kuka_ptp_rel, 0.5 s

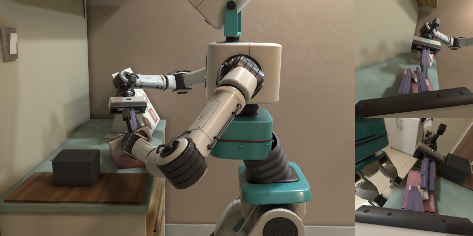R joints 66 44 -69 100 -65 75 -66, 391 -50 73, -30 66 -69, 91 42 1, 0. L joints 37 53 -69 121 -69 5 -39, 422 -20 87, 38 -92 -12, -85 -40 34, 16. Torso joints 288. Base. Camera 104 1290 412, 10 -98 -19, -99 -10 1

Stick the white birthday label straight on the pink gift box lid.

L: PTP_REL {A1 -13.61, A2 -2.85, A3 18.74, A4 1.71, A5 -15.13, A6 11.41, A7 11.91}
L: GRIP(56.5)
